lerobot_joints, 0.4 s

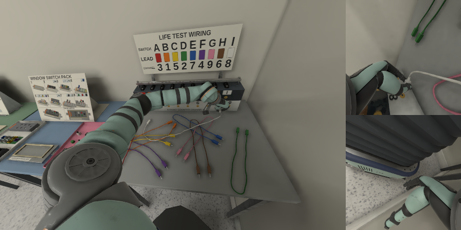R joints -15 13 -17 52 36 -22 -63, 57 -299 383, -21 -43 -88, 50 73 -47, 81, tips 13 -10 103, 18 89 104, 3 90 105. L joints 68 54 -57 84 -133 54 149, 655 208 896, 36 25 -90, -57 82 0, 0, tips 15 -32 104, 13 -50 105, 5 -38 52. Torso joints 220. Base. Head 41 37. Camera 138 57 1348, 51 52 -68, 65 -76 -10
{"right_j1.pos": -15.4, "right_j2.pos": 13.5, "right_j3.pos": -17.0, "right_j4.pos": 52.2, "right_j5.pos": 35.6, "right_j6.pos": -21.6, "right_j7.pos": -62.9, "right_grip.pos": 100, "right_thumb_x.pos": 12.6, "right_thumb_y.pos": -10.4, "right_thumb_z.pos": 103.3, "right_index_x.pos": 17.8, "right_index_y.pos": 89.0, "right_index_z.pos": 104.3, "right_middle_x.pos": 3.4, "right_middle_y.pos": 89.7, "right_middle_z.pos": 105.3, "left_j1.pos": 67.9, "left_j2.pos": 54.4, "left_j3.pos": -57.1, "left_j4.pos": 84.0, "left_j5.pos": -132.8, "left_j6.pos": 54.5, "left_j7.pos": 149.1, "left_grip.pos": 0, "left_thumb_x.pos": 15.3, "left_thumb_y.pos": -31.7, "left_thumb_z.pos": 104.0, "left_index_x.pos": 13.1, "left_index_y.pos": -50.3, "left_index_z.pos": 104.6, "left_middle_x.pos": 5.3, "left_middle_y.pos": -37.9, "left_middle_z.pos": 52.4, "t1.pos": 219.9, "forward.pos": 0.0, "left.pos": 0.0, "turn_left.pos": 0.0, "pan.pos": 40.8, "tilt.pos": 36.7}

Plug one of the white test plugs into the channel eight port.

{"right_j1.pos": -15.4, "right_j2.pos": 13.5, "right_j3.pos": -17.0, "right_j4.pos": 52.2, "right_j5.pos": 35.6, "right_j6.pos": -21.6, "right_j7.pos": -62.9, "right_grip.pos": 100, "right_thumb_x.pos": 12.6, "right_thumb_y.pos": -10.3, "right_thumb_z.pos": 103.3, "right_index_x.pos": 17.8, "right_index_y.pos": 89.0, "right_index_z.pos": 104.3, "right_middle_x.pos": 3.4, "right_middle_y.pos": 89.6, "right_middle_z.pos": 105.3, "left_j1.pos": 67.8, "left_j2.pos": 54.5, "left_j3.pos": -57.0, "left_j4.pos": 84.2, "left_j5.pos": -132.8, "left_j6.pos": 54.5, "left_j7.pos": 149.2, "left_grip.pos": 0, "left_thumb_x.pos": 14.3, "left_thumb_y.pos": -47.7, "left_thumb_z.pos": 97.0, "left_index_x.pos": 16.1, "left_index_y.pos": -34.7, "left_index_z.pos": 98.5, "left_middle_x.pos": 5.3, "left_middle_y.pos": -37.9, "left_middle_z.pos": 52.4, "t1.pos": 219.9, "forward.pos": 0.0, "left.pos": 0.0, "turn_left.pos": 0.0, "pan.pos": 40.7, "tilt.pos": 36.7}
